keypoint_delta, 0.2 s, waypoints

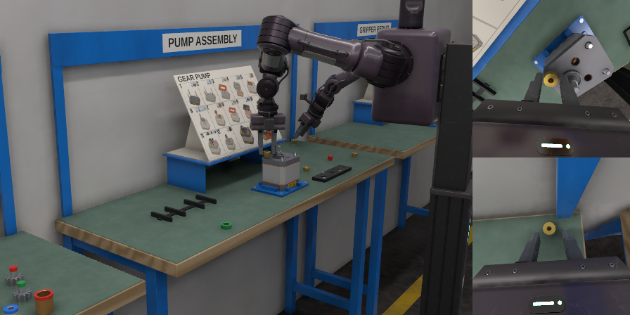R 282 550 2485, -45 83 34, 60 0 80, 39. L 104 461 1836, 1 100 0, 99 -1 10, 30. Base. Camera 1444, 0 26 97, 100 -1 0

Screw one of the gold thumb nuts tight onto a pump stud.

R499500501501502499501501500 L500501500473500535527500466 B500500500
